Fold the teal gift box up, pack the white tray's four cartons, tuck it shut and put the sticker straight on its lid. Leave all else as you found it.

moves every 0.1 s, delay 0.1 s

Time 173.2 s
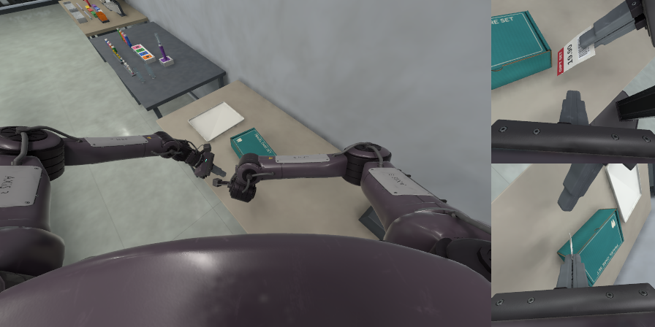C558 R495661332498577564497436577000e573591302 L475668335570570489494490401000e397567289

B519541451
B521545447
B523549443
B525552439
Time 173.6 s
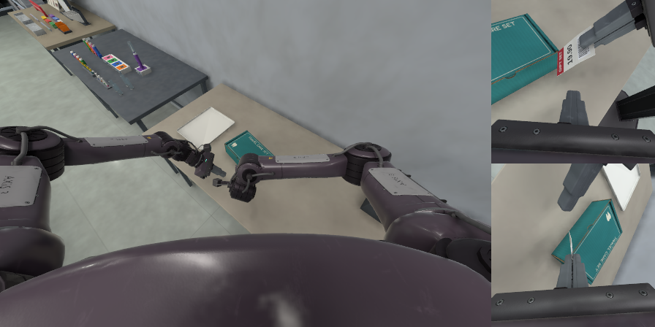C558 R495661332498577564497436577000e573591302 L475668335570570489494490401000e398567289

B526554435
B528556432
B529558430
B529560429
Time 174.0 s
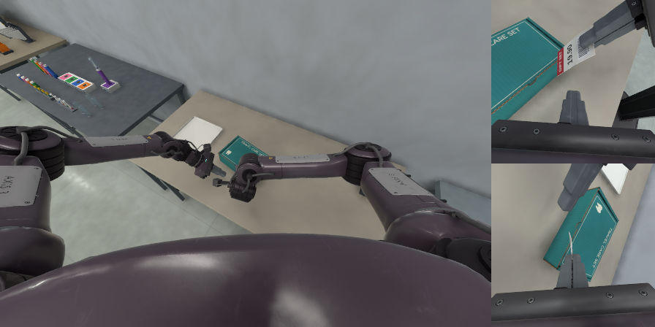C558 R496661332498577564497436577000e574591302 L476668335571570489494490401000e399567288

B529561428
B529560428
B529559429
B529559430
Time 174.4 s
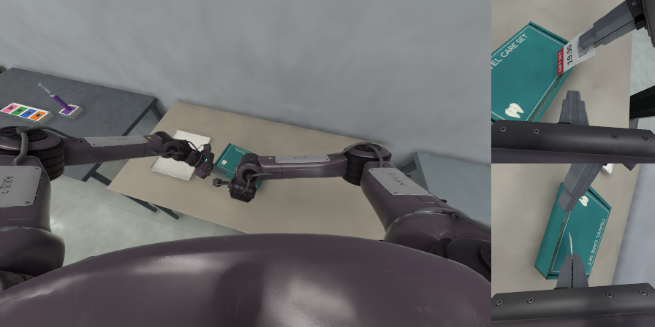C558 R496661332498577564497436577000e575591302 L476668335571570488494490401000e399567288

B528558431
B527556433
B526553436
B524550440
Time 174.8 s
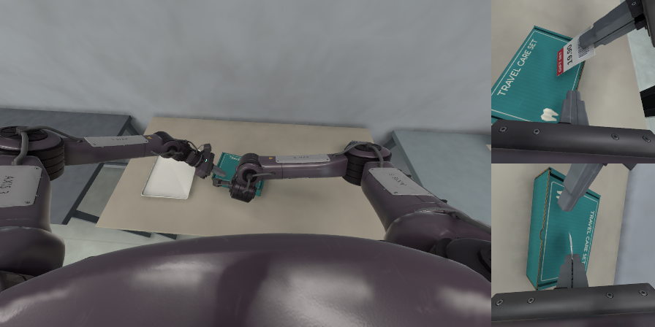C558 R496661332498577564497436577000e574591302 L476668335571570488494490401000e399567288

B522547445
B520544449
B518539453
B516535459
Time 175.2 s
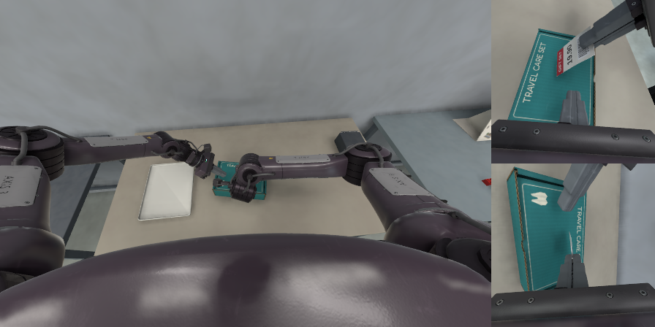C558 R496661332498577564497436577000e574591301 L476668335571570488494490401000e399567288

B513530465
B511525471
B508519477
B506514484
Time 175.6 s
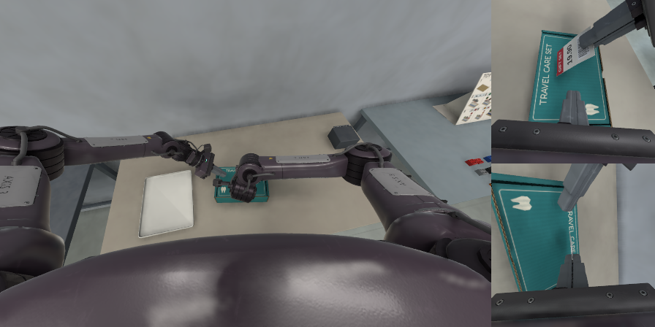C558 R496661332498577564497436577000e574591301 L476668335571570488494490401000e398566290

B503508491
hold
hold
R500513496 L515502499
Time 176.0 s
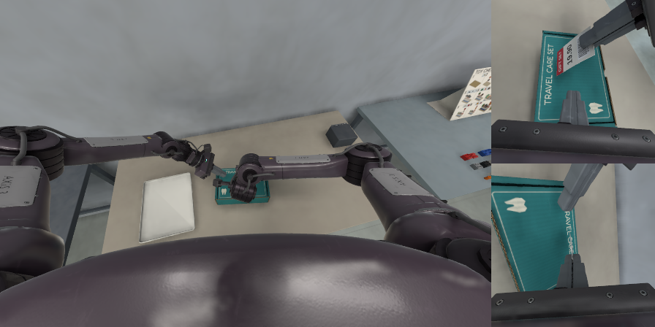C558 R496661332498577564497436577000e574591300 L476668334570570488494490401000e398566291

R498527494 L527505501
R499526493 L531507502
R501519491 L530506502
R501515490501499501500 L530506501
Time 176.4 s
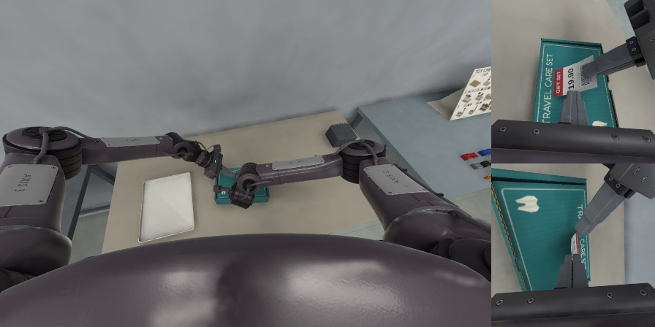C558 R495671330498577564497436577000e571589302 L486671335570570488494490401000e402570294

R501514489 L528507500
R501514491500500500500 L520510499
R501512494 L510512499
R500507496 L503513500
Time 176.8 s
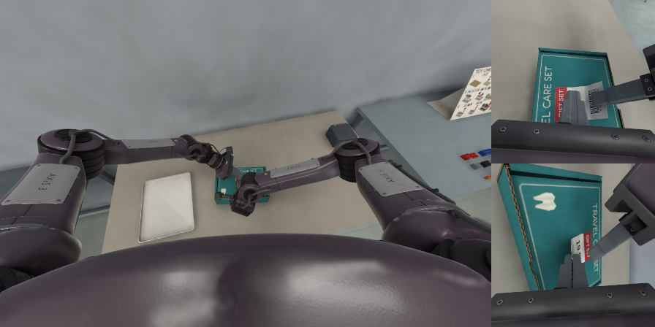C558 R495677326498576565497435576000e568589303 L496675336570570488494490401000e409574297

R500502498 L500511499
L500510498
L500508499
L500506498
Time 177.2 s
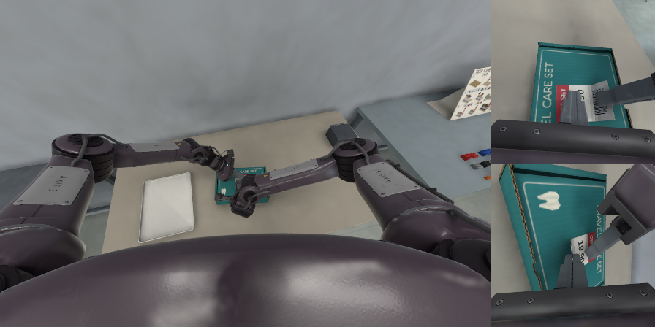C558 R495679326498576565497435576000e567589303 L497679336571570488493490401000e412578297

L499506498500499501500
hold
hold
R500499498500500500514
hold
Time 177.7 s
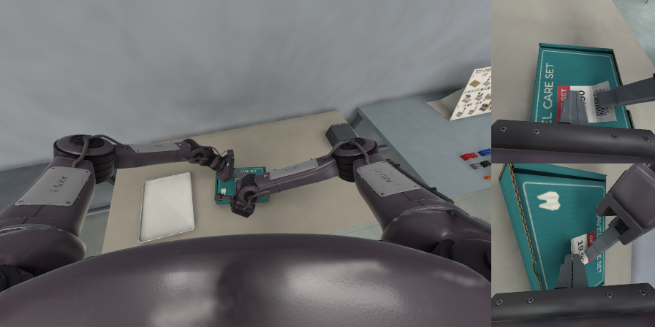C558 R495679326497576565497435576000e567589304 L497680337571569489494491401000e412579297

hold
hold
hold
hold
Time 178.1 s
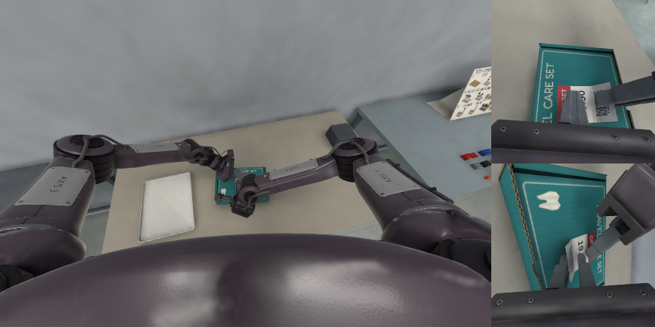C558 R495679326497576565497435576014e567589303 L497680337572569489494491401000e412579297

R501498497
R502499492
R501499485
R501497479
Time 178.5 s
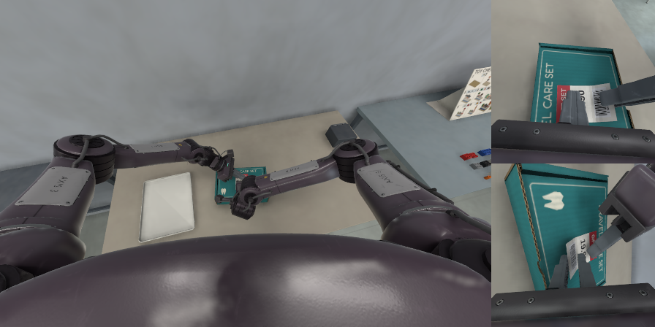C558 R495678324497576565497435576014e568590303 L497680337571569489494491401000e412579297

R504493476499500500536 L499504497
R514484479496500500500e521509488 L499499497
R526476487494500500500e537507483 L499493495
R539477498491500499500e547496483 L501491484e490491500
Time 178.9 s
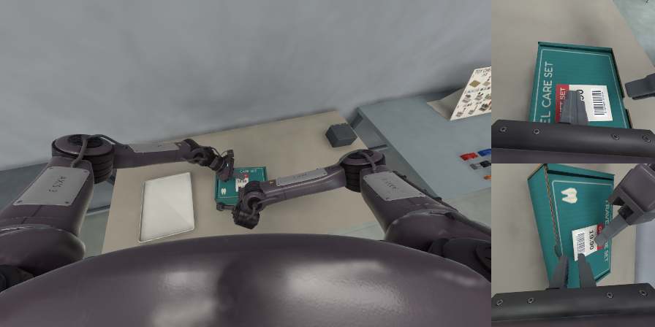C558 R499673315497579561497439579014e573594299 L497679336571570489494490401000e412578297

R549483506489500499500 L502494472
R552486509488500499500 L501500478
R551487510487500499500 L501506491
R551487511487500499500 L500509498
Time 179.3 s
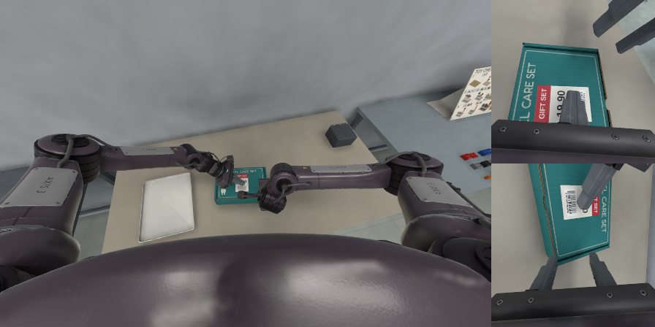C558 R520666317498588547496453588050e594588292 L496678328570570489495490401000e407576295

R547488510488500500500 L500508500
R528493505493500500500 L500505500
R509498500 L498503498
R499500499 L497498498
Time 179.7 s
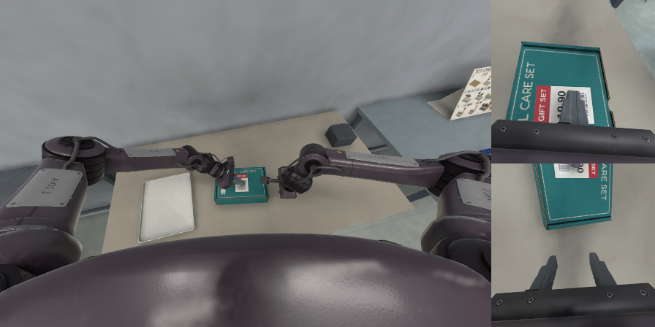C558 R535662321498594535496465594050e608577285 L497680329571570489494491401000e407578296

L497492497
L500490486
L501494474
L501501479
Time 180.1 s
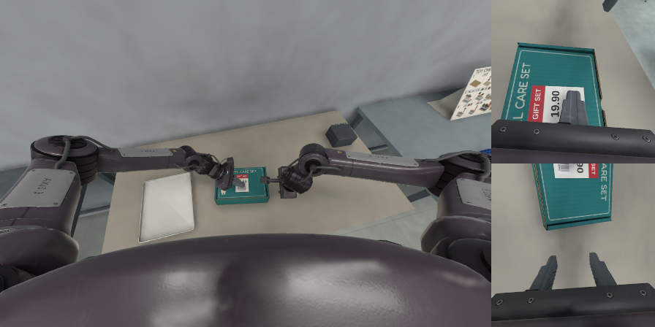C558 R535662320498594535496465594050e609577284 L497678324571570489494490401000e406576294

L500506491
L499509499
L500509500
L500505500
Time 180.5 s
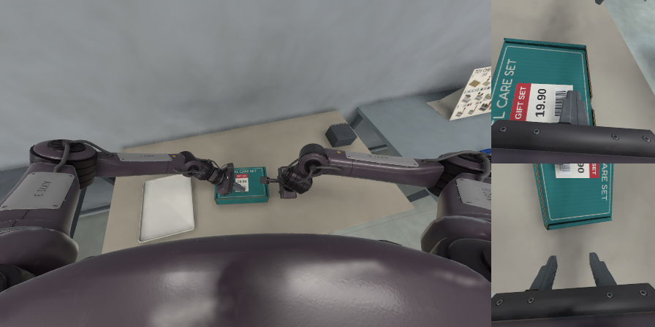C558 R535662321498594535496465594050e609577285 L497680321571570489494490401000e404578293

hold
hold
hold
hold
R499500501
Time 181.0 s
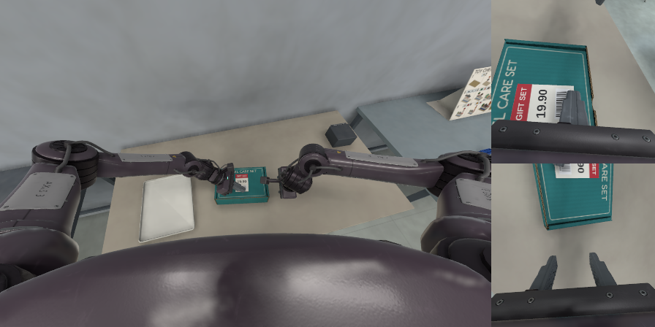C558 R535663321498594535496465594050e609577285 L497680322571569489494491401000e404578293

hold
hold
hold
L489487498500500501540e492488500
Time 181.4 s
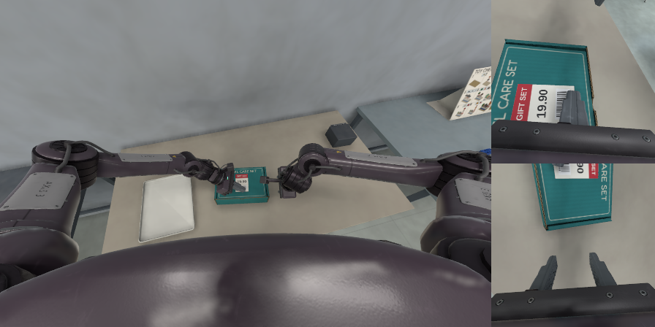C558 R535663321498594535496465594050e609578285 L497680322571569489494491401000e404578293

Re498497504 L478471498500500501540e480475496
L465463500500500500540
L453468498500500500540
L447470498500500500540
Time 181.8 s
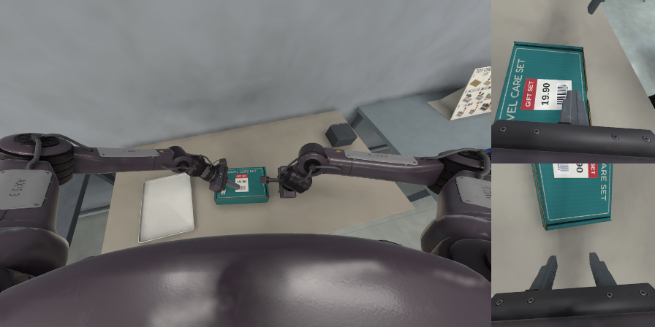C558 R535662321498594535496465594050e608576285 L488670321571570489494490401003e396569290

L448472498499501500533
L455475499
L462478500500500500500
L473484499
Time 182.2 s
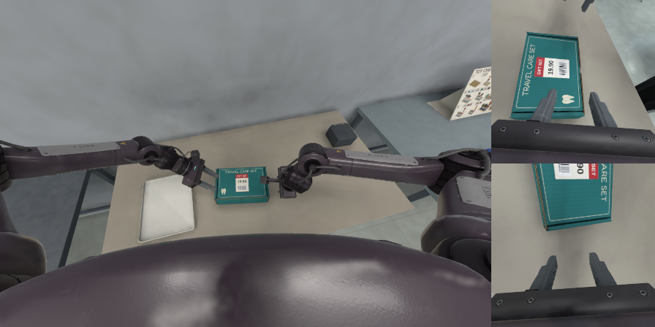C558 R535662321498594535496465594050e609576286 L467658321571570489494490401051e383559279

L483490499
L492495499
hold
hold
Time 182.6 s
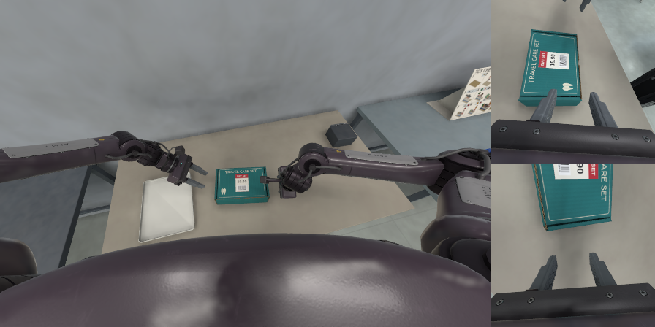C558 R535662321498594535496465594050e609576286 L458653321571570489495490401051e379556274

hold
hold
hold
hold
